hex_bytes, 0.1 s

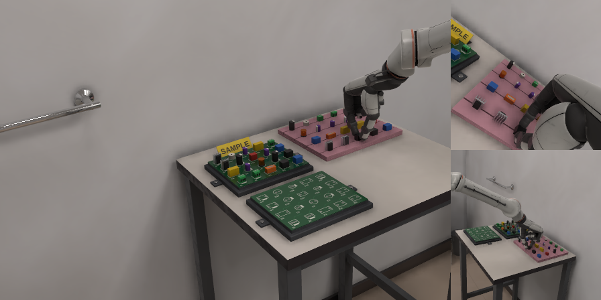R 307 616 1308, -3 100 4, -48 -5 87, 0, tips 22 52 176, 23 83 177, 10 64 89, -15 61 79, -31 60 72. Base. Camera 654, -4 44 90, 100 8 0

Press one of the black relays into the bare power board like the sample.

8087FA78A800800800FFF800800800800800800800800800800800800800800800800800800
